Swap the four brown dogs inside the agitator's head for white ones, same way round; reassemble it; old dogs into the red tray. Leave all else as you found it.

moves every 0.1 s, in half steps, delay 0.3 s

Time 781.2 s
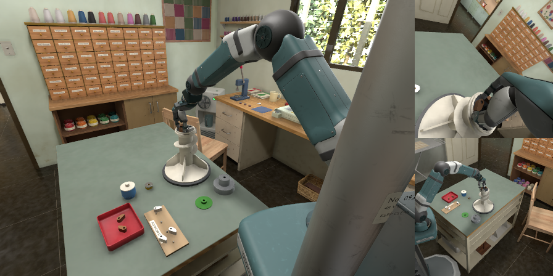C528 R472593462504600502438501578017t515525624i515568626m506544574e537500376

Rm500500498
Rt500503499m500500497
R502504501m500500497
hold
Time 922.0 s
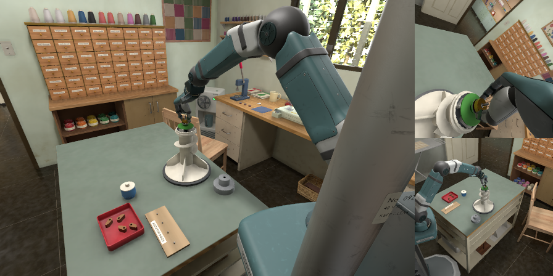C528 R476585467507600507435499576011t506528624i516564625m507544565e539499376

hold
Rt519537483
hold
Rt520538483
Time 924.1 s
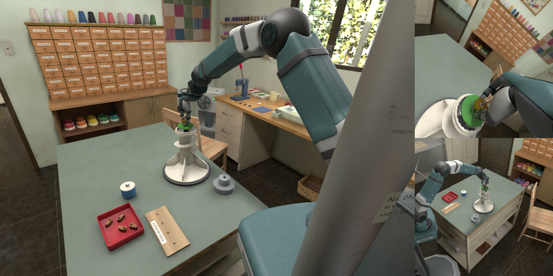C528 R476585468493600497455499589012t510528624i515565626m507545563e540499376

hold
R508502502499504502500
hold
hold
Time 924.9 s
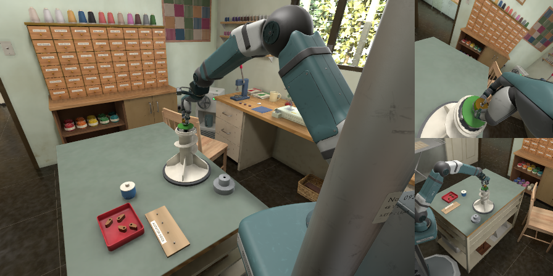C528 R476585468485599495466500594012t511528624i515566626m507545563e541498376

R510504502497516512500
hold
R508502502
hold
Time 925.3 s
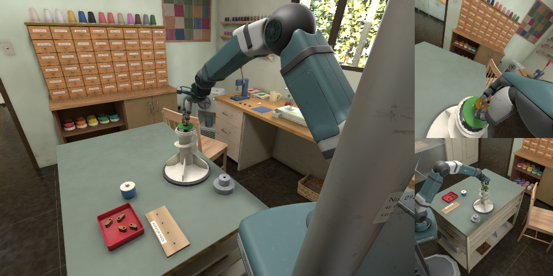C528 R476585468474597495478500598012t511528624i515566626m507545563e541497375

hold
Rt512521494i502481494
Rt500499500i500499500
Rt500498500i500502500
R507504503498502499500t501496500i500503500
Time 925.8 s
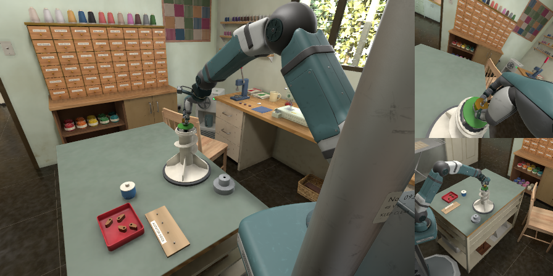C528 R476585468473596495480499598012t510528624i515566626m507545563e542497375

R509502504t503490500i500509499m500499503
Rt505487500i500511499m500500506
Rt504493500i500507499m500500506
Rt503498500i500501500m500500506
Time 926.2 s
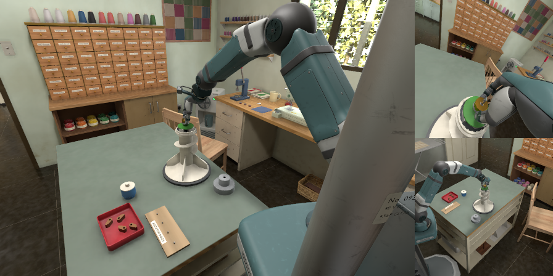C528 R477586468473596494480500598020t510524624i515571626m507544563e542497375

R498498499504488491500i500497500m500500505
R496496500509466476500t501501500m500499504
R492496498513450464500t501501500m500500503
R492500498516444461500
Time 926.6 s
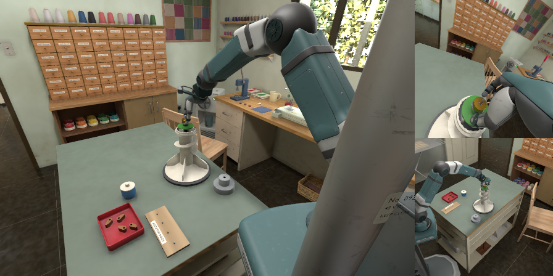C528 R478585468475597495478500598029t514516624i515577625m507544571e542497375

R493500497520442463500
R492500494525442465500
R493500492530442470500
R495502491533442471500
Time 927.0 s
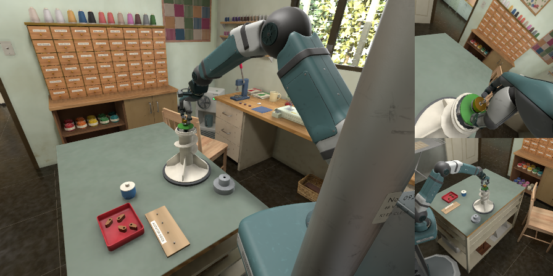C528 R477585468502600502443500582028t515517624i515576625m507544574e540499376

R497500492528454478500
R500500496515476487500
hold
hold
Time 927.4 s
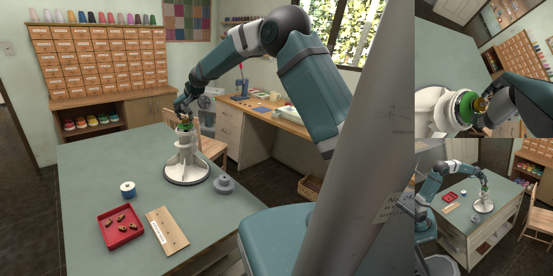C528 R477585467517595526416500555028t515517624i515576625m507544574e539498374

R500500500
Rt500504500i500495500
hold
Rt500504500i500495500
Rt500504500i500495500
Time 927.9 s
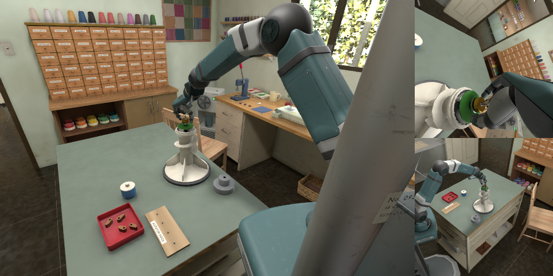C528 R477585467518594529415500552028t515517624i515576625m507544574e539498374

Ri500495500
R502500501t500503500i499500500
Rt500504500i500501500
hold
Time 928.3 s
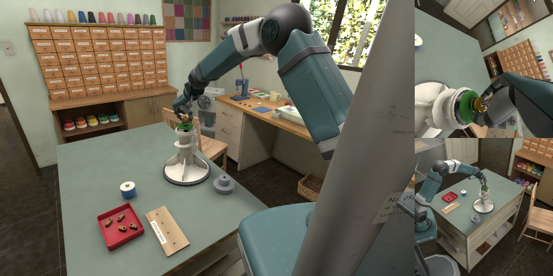C528 R477585467518594528415500552020t515522624i515570626m507544574e539498374

Rt500504500
Rt500499500i500498499
Rt501512497i502484496m500500498
Rt502526491i504472490m500500497
Rt503535485i505464485m500500497
Ri505466485m500500497
Rm500500497
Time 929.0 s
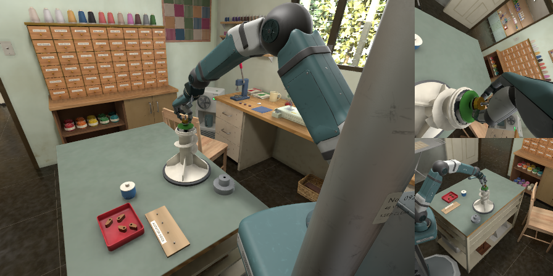C528 R477585468518594528415500553015t516527624i516569625m507544573e539498374

R500502500t504528490i503472490m500500497
R503500504493512506500t504527490i504473490m500500497
R504500506480532515500i504474490m500500497
R503500508471546524500t503523492i501477492m500500497
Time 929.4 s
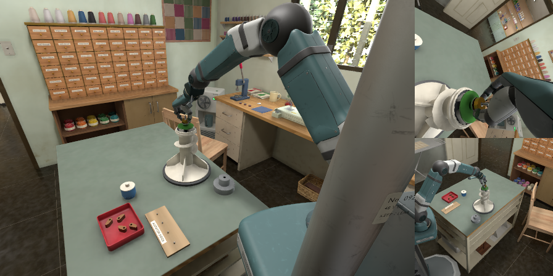C528 R477585467518594529415500552013t515528624i516567625m507544569e539498374

R506500507471552528500t504524492i501476492m500500497
R505500504478542523500t506528490i501473490m500500497
R504500502488522512500t508531488i503470488m500501498
R504500502t510534485i503467485
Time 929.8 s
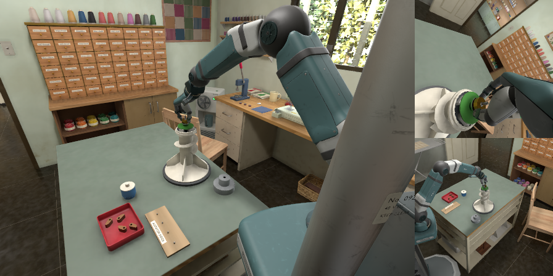C528 R477585468511599512429499571013t513528624i517567625m507544566e539499376

R502502501t511534485m500501499
hold
R502500501t512534485
R502500501500500500500
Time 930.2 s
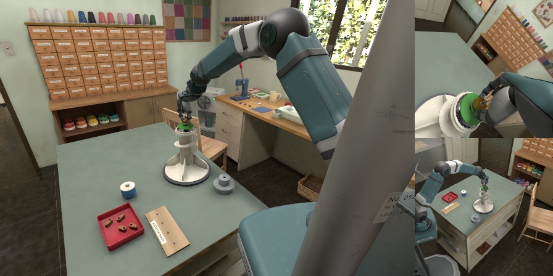C528 R477585468504600503440500580012t511529623i518567625m507545563e539499376

R504500502
hold
hold
R505500503494516508500t513534485i504468486
R507500503488530516500
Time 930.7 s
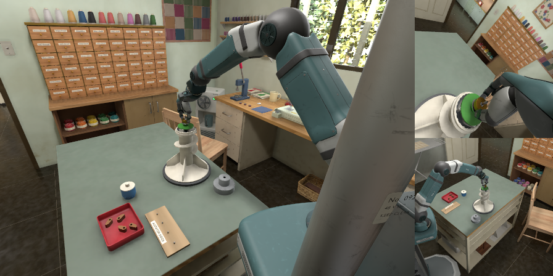C528 R477585468504600503440500580012t511529623i517567625m507545563e539499376

R509500504487538523500
R509500504489536524500
R507500503493524514500t515534485
hold
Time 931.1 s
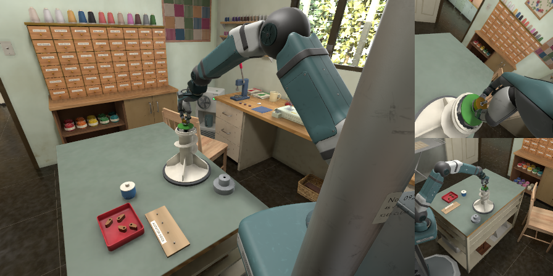C528 R477585468495600497454500589012t511529623i518566625m507545563e540499376

R504500502t518533485
hold
hold
Rt510518495i500482495
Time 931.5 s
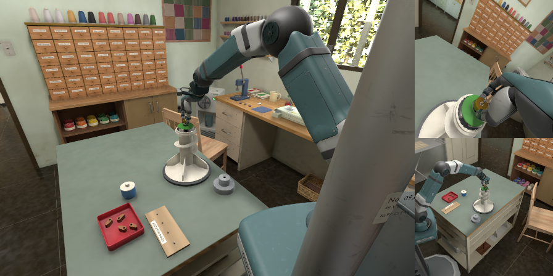C528 R477585468488599495462500593011t510530623i518567625m507545563e540499376

Rt499500500i500499500
Rt499498500i500502500
Rt500496500i500504500
Rt503487500i500510500m500499503
Rt505486501i498512500m500499506
R502500501t505491501i498506500
Ri498501500m500500506
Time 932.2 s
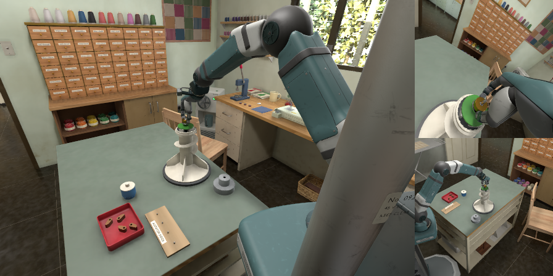C528 R477585468488599495463500593019t509524623i518572626m507545563e540499376

R502494501t502501500m500500506
R502484501i499499500
R500474500501498498500t501501500
R498466499503492495500m500500501
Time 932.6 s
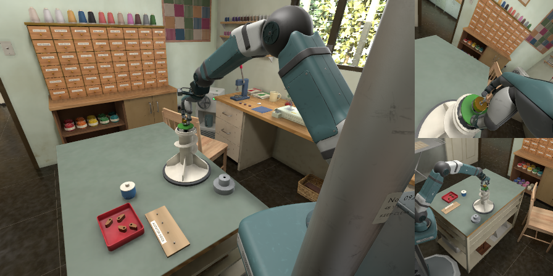C528 R477585468488599495463500593031t514515624i516578626m507544571e541498376

R498456499504484491500
R498444499507478486500
R498442499507478486500
R498456499505482489500
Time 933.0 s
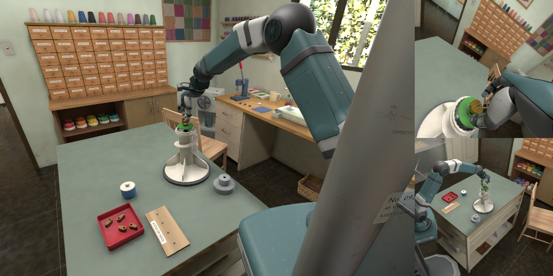C528 R477579468491600496458500591030t515516624i515578625m507544574e541497375

R498476499503490493500
hold
hold
R500500500500500500500
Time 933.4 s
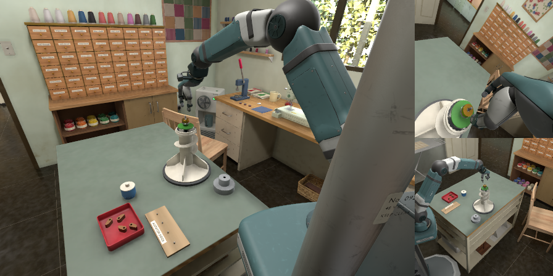C528 R477569468500600500447500585030t515516624i515578625m507544574e542496373

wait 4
Rt500499500i500501500m500500501
Rt500493501i501508501m499500512
Rt500483501i503519501m498509532
Rt501476500i505521500m498538547
Rt501478498i505519498m498559538
Rm500545519
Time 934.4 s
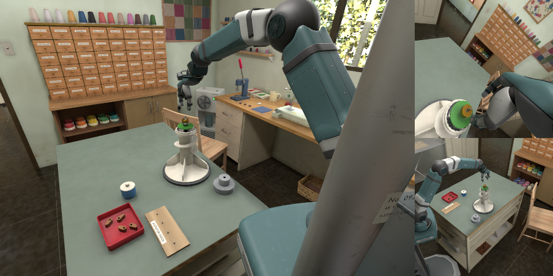C528 R477569468500600500447500585035t515513625i516583626m506543581e542496373

Rm500526502
Rm500512499
hold
R506500496t500511501i500489500m500488500
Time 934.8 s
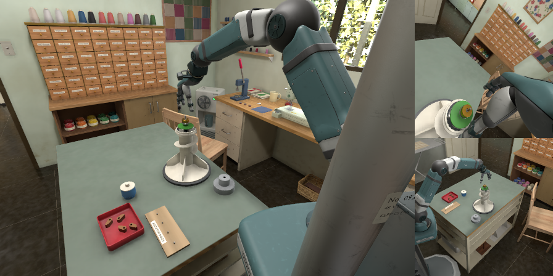C528 R477569468500600500447500585096t515489623i521603625m504597626e542496373

R519498489m500488500
R540500472500504500500t500515501i500489500m500489500
R563506455500506500500t500512500i500490500m500490500
R582530443500508500500t500506500i500495500m500495500
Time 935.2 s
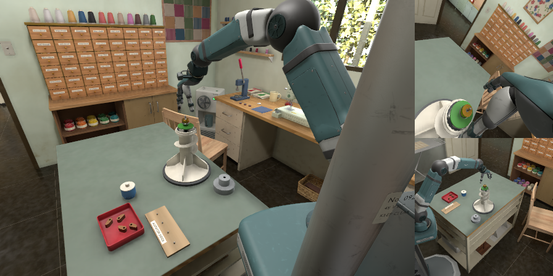C528 R478569467500600500447500585089t515494624i521597626m504598626e543495372

R591562439500508500500t500506500i500496500m500495500
R585592441498508499500i500500499m500499500
R575612449498508499500t500512500i500494500m500496499
R568624454498508499500t500504500i500497500m500498500
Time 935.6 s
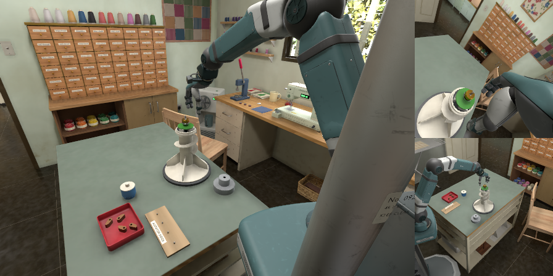C528 R491573458500600500450499587066t516506624i521586626m504587626e551487363

R564630457500508500500t500513499i500490500m500494499
R564630457500508500500t499495500i500502500m500500501
R566628458500508500500m500501500
R557620463498508499500t500492500
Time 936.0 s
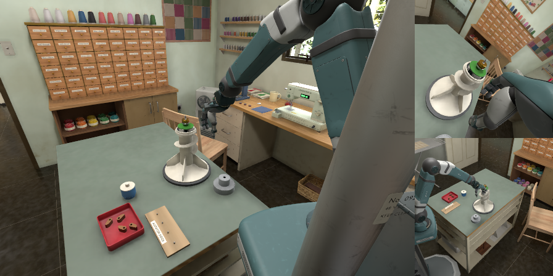C528 R506596447500600500455500590054t516514625i521582625m504584625e552487364

R544610472
R527588484500504500500
R514562493
R505534498
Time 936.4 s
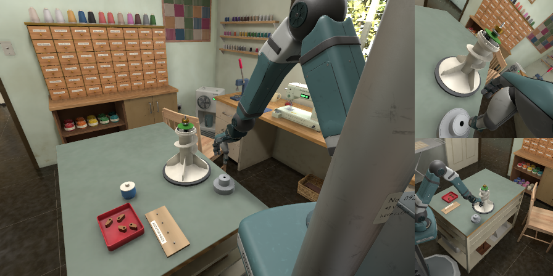C528 R518622439500600500461500592059t515510624i521584625m504584625e550494375

hold
hold
hold
hold
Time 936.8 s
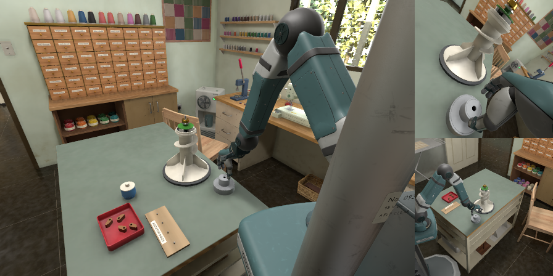C528 R520633438500600500462500592060t515510624i521584625m504584625e548499381

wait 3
R500510500
R500522500
R500536500
R500540500
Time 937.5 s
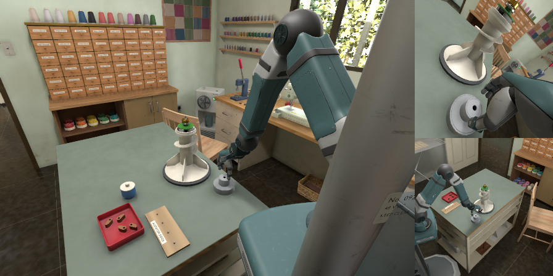C528 R520634438500600500462500592060t515510624i521584625m504584625e548500382

R501536498
R500524500
R500512500
hold
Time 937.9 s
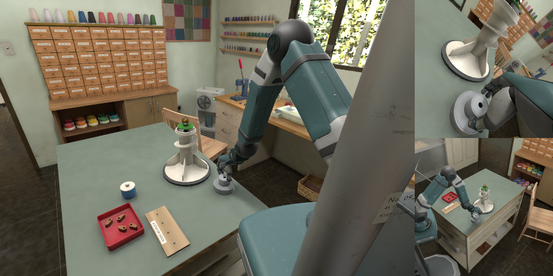C528 R520641438500600500462500592060t515510624i521584625m504584625e546505386

hold
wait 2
R502500501t500506500i500495500m500495500
hold
Rt500506500i500495500m500495500
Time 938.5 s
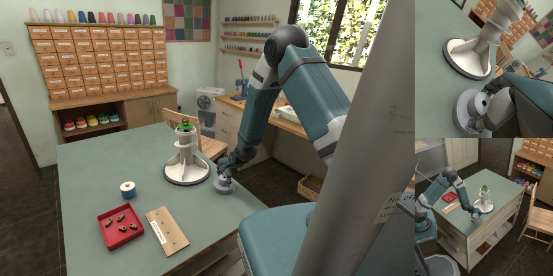C528 R520643438500600500462500592060t515510624i521584625m504584625e546506387

Rt500504500i500495500m500495500
Rt500504500i500495500m500495500
Ri500495500m500495500
Rt500499500i500501500m500495500
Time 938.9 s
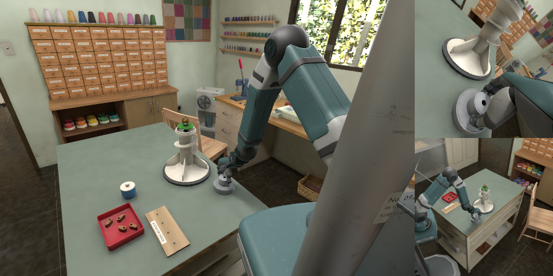C528 R521643438500600500462500592048t515516624i521578625m504578625e546506387

Rt500504500i500498500m500499500
Rt500510499i500494499m500499499
Rt501515498i500491499m500498499
R498500499500498500500m500497499
Rt501514498i500490499m500494499
R500494500
R500484500500500500500i499490498
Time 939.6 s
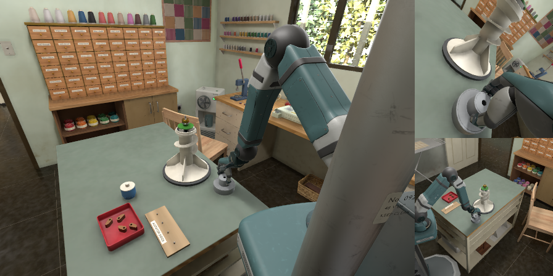C528 R521643438500600500462500592044t515517624i521576626m504576625e546506387

R500470500m500495499
R500456500
R496434503
R493408506
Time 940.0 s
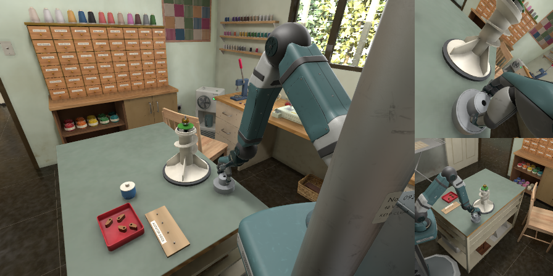C528 R520640438500600500461500592043t515517625i521575625m504575625e546504385

R485386513500498500500
R474374519500496500500
R461370526498494499500
R452370531498494499500
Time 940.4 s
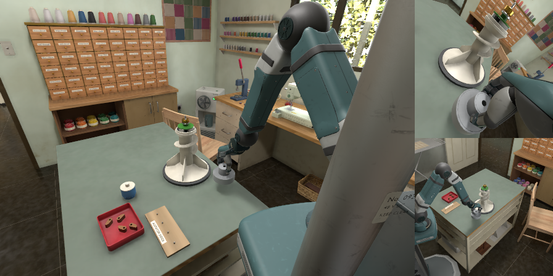C528 R519622439500600500461500592043t515517625i521575625m504575625e551493374

R450372536500494500500
R450372536500494500500
R445376538500492500500
R437382541500492500500
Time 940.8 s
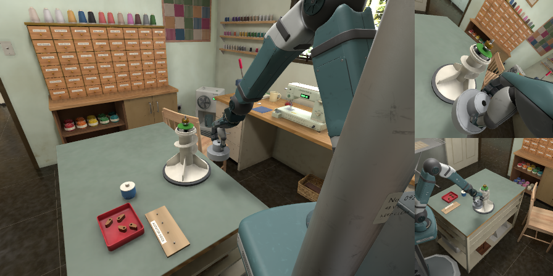C528 R510596445500600500457500590043t515517625i521575625m504575625e555485361

R425398551500492500500
R408418560500490500500
R403446565502490501500
R408474559502492501500
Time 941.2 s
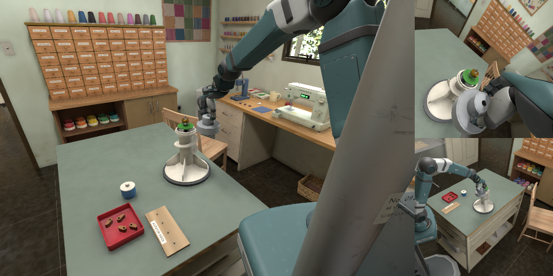C528 R498572454500600500452501588043t515517625i521575625m504575625e554485359

R430490546502494501500
R452498533
R474502519
hold
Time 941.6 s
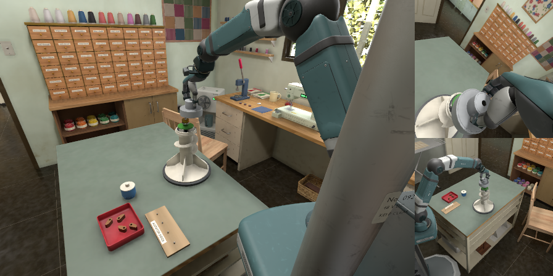C528 R480565466501600499447501585043t515517625i521575625m504575625e544493370

R498500499
hold
R500498500500500500500
hold
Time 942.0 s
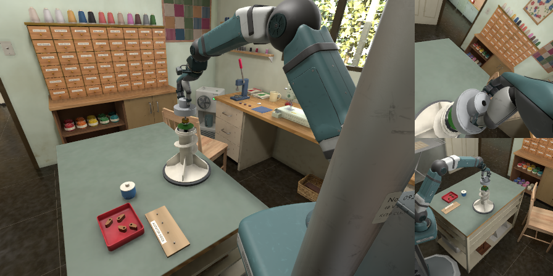C528 R477565468500600500446500584043t515517625i521575625m504575625e542495372

R502500501
hold
hold
hold
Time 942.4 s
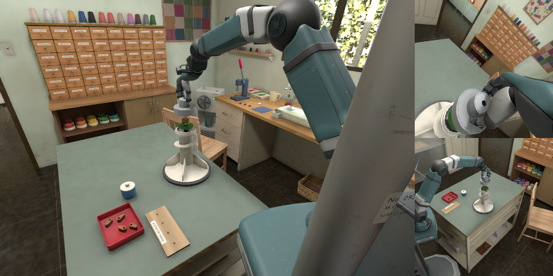C528 R477565468500600500446500584043t515517625i521575625m504575625e542495372

R500512500
R500526500
R500544500
R500556500
R500562500
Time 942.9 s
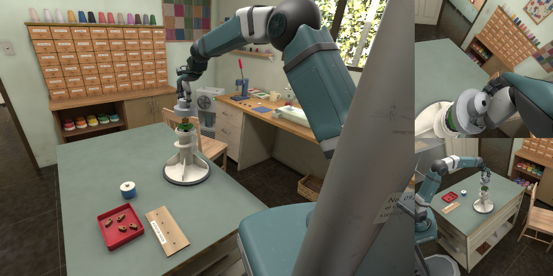C528 R477567468500600500446500584043t515517625i521575625m504575625e542496373

R500560500
R500548500
R501536498
R501526498
